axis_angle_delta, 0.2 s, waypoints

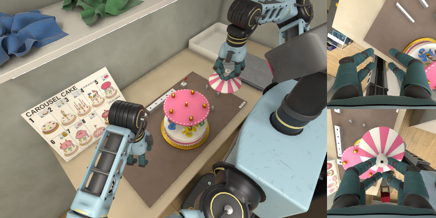R 275 -186 1217, 0 -1 -100, -99 -17 0, 17, tips 18 -15 131, 19 18 131, -19 7 128, -19 -7 127. L 342 221 1118, 0 0 -100, 51 -86 0, 32, tips 19 24 131, 19 -24 131, -19 -24 131, -19 24 131. Base. Camera 108 334 1664, 43 -44 -79, -76 -65 -6

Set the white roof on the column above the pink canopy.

right position: 2.6 5.7 -2.8; rotation: 0.95 0.30 -0.05 0.9; gripper: 0.2; thumb: 0.0 0.8 -0.3; index: 0.0 -1.4 -0.5; middle: 0.0 -0.3 -0.1; ring: 0.0 0.2 -0.1
left position: 0.0 0.0 0.0; rotation: -1.00 0.05 0.01 0.2; thumb: 0.0 0.0 0.0; index: 0.0 0.0 0.0; middle: 0.0 0.0 0.0; ring: 0.0 0.0 0.0
base: 0.0 0.0 0.0
